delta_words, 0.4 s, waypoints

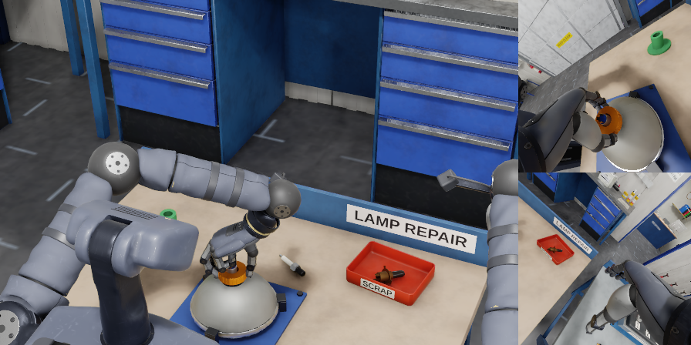R 377 931 1152, 0 100 0, 33 0 95, 96, tips 15 -12 123, 21 106 124, 4 106 125, -13 107 122, -28 104 102. L -89 1130 1329, 0 100 0, 99 0 -13, 50, tips 15 -14 124, 25 -79 125, 7 -79 125, -9 -40 58, -21 -41 53. Camera 1251, -2 56 83, 100 3 0

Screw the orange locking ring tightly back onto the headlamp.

R right 0 L right 0 cw 41 close 15t503457486i498523495m499522493r499498498l500499499
